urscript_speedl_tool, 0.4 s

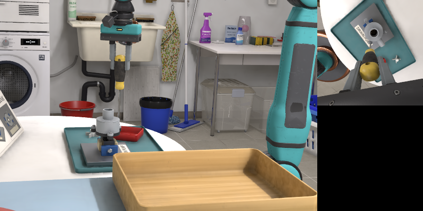R -101 233 1528, 0 100 1, -99 0 15, 31. Camera 1217, 1 22 98, 100 -5 0

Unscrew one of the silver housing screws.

speedl(in_tool([0.000, -0.003, 0.016, 0.00, -0.01, -0.89]), a=5)
rq_move(202)
